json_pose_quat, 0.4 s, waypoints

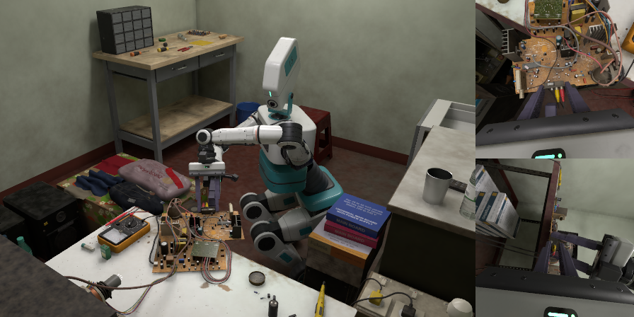R 440 385 21, 22 98 1, 0 -1 100, 20. L 459 428 22, 5 42 -90, 99 -12 0, 53. Camera 597 1612 866, -18 -86 -47, -98 20 1
{"right": {"position": [0.440, 0.385, 0.021], "rotation": [0.078, 0.078, 0.700, 0.705], "gripper": 0.020}, "left": {"position": [0.459, 0.428, 0.022], "rotation": [0.145, -0.729, -0.648, -0.163], "gripper": 0.053}}

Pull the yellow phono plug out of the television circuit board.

{"right": {"position": [0.452, 0.402, 0.021], "rotation": [0.076, 0.078, 0.705, 0.700]}, "left": {"position": [0.458, 0.427, 0.021], "rotation": [0.141, -0.728, -0.651, -0.162], "gripper": 0.043}}
